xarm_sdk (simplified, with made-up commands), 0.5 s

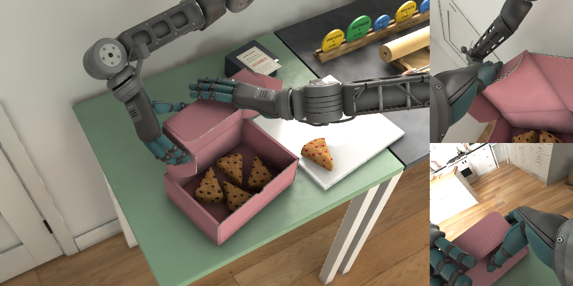R 576 -360 241, -47 61 -64, 88 37 -30, 96, tips 15 -12 123, 22 106 123, 4 106 125, -13 107 122. L 481 -299 227, 10 -51 -85, -8 85 -52, 32, tips 53 -101 79, 27 -143 97, 4 -154 102, -17 -145 97. Base. Camera 1126 -41 1009, -56 -26 -79, -41 91 -1
right.set_servo_cartesian([575.7, -360.2, 241.4, -154.7, -45.2, 94.1])
right.set_gripper_position(850)
right.move_thumb(15.1, -12.5, 122.9)
right.move_index(21.5, 106.4, 123.4)
right.move_middle(4.0, 106.4, 125.3)
right.move_ring(-12.5, 106.7, 121.6)
left.set_servo_cartesian([480.6, -298.7, 226.7, -148.6, 2.7, -173.3])
left.set_gripper_position(284)
left.move_thumb(52.6, -101.3, 79.2)
left.move_index(26.5, -143.2, 96.5)
left.move_middle(4.0, -153.5, 101.6)
left.move_ring(-17.5, -144.7, 97.5)
base.move(0.0, 0.0, 0.0)

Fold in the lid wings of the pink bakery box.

right.set_servo_cartesian([575.2, -360.1, 241.2, -154.7, -45.2, 94.2])
right.move_thumb(15.8, -12.2, 123.2)
right.move_index(20.6, 95.5, 126.9)
right.move_middle(3.9, 106.3, 125.3)
right.move_ring(-12.6, 106.7, 121.6)
left.set_servo_cartesian([475.2, -292.7, 267.7, -150.8, 4.2, -171.2])
left.set_gripper_position(277)
left.move_thumb(54.5, -102.5, 78.0)
left.move_index(27.2, -143.1, 97.3)
left.move_middle(4.5, -152.7, 102.2)
left.move_ring(-18.0, -144.8, 97.0)
base.move(-0.1, 0.0, 0.0)
